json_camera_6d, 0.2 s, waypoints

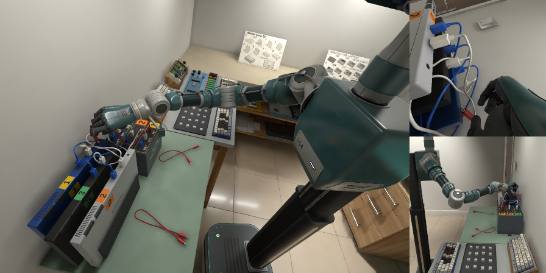R -354 -8 627, -85 43 32, -29 12 -95, 9, tips 17 30 106, 18 64 108, 6 44 74, -10 40 66, -21 39 59. Base. Camera 716, 16 -72 -68
{"arm": {"position": [-0.354, -0.008, 0.627], "rotation": [0.445, 0.895, -0.020, -0.292, 0.124, -0.948], "gripper": 0.009, "thumb": [0.017, 0.030, 0.106], "index": [0.018, 0.064, 0.108], "middle": [0.006, 0.044, 0.074], "ring": [-0.010, 0.040, 0.066], "little": [-0.021, 0.039, 0.059]}, "base": [0.000, 0.000, 0.000]}

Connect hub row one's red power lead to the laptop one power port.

{"arm": {"position": [-0.355, -0.008, 0.630], "rotation": [0.409, 0.910, -0.063, -0.310, 0.073, -0.948], "gripper": 0.009, "thumb": [0.017, 0.029, 0.107], "index": [0.017, 0.064, 0.108], "middle": [0.006, 0.044, 0.074], "ring": [-0.010, 0.040, 0.066], "little": [-0.021, 0.040, 0.059]}, "base": [0.000, 0.000, 0.000]}
